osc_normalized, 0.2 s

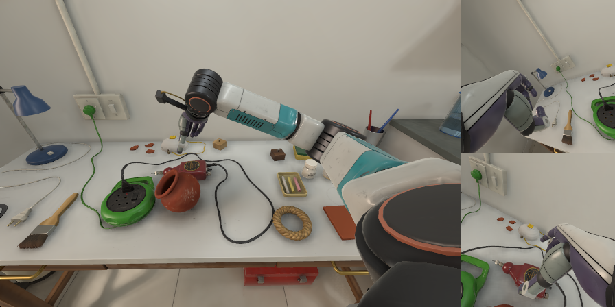R 594 -311 910, 23 29 -93, 77 -63 -1, 65, tips 15 -10 122, 16 103 118, 6 38 90, -10 34 84, -20 36 80. L 539 51 1083, 41 -12 -91, -89 16 -42, 9, tips 17 -28 104, 18 -68 105, 6 -36 87, -8 -31 78, -18 -32 70. Camera 139 -63 1202, 57 -59 -57, -72 -70 0

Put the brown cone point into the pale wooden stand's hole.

[0.000, 0.000, 0.000, 0.000, 0.000, 0.000, -0.39, 0.000, 0.010, 0.000, 0.000, 0.000, 0.000, 0.000, 0.000, 0.000, 0.003, -0.005, -0.006, 0.005, -0.010, -0.021, 0.000, 0.000, 0.000, 0.000, 0.000, 0.000, 0.80, 0.000, 0.000, 0.000, 0.000, 0.000, 0.000, 0.000, 0.000, 0.000, 0.000, 0.000, 0.000, 0.000, 0.000, 0.000]
